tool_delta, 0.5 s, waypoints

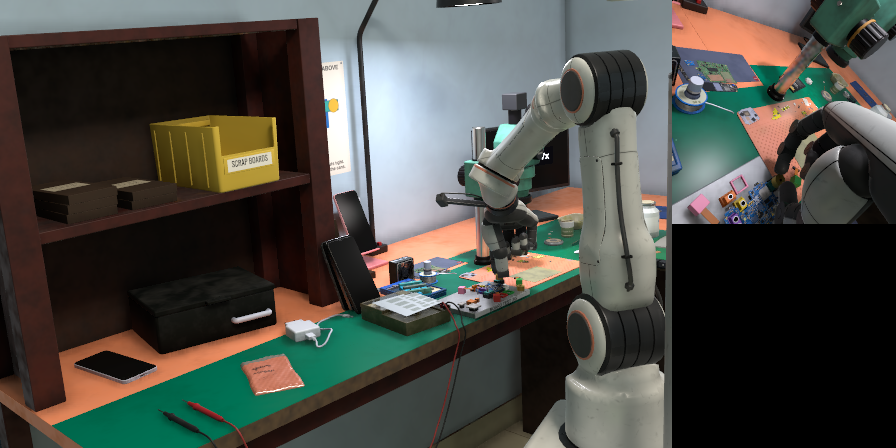R 317 528 1687, 4 100 4, 31 -5 95, 0, tips 16 53 156, 33 79 159, 9 63 99, -14 60 88, -31 57 79. Camera 560, -2 22 97, 100 8 0

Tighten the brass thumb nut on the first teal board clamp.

R501500501t509500499i493500498m500500500r500500500l500500500
